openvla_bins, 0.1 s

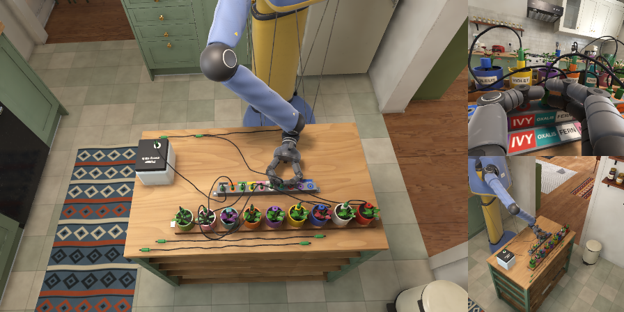R 188 112 1220, -24 85 -46, -97 -20 12, 2, tips 0 -14 159, 15 8 161, -15 13 161. Base. Camera 2071, -4 -50 -87

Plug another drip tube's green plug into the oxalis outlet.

129 130 132 128 128 128 0 128 128 128 128 128 128 128 128 128 128 128 128
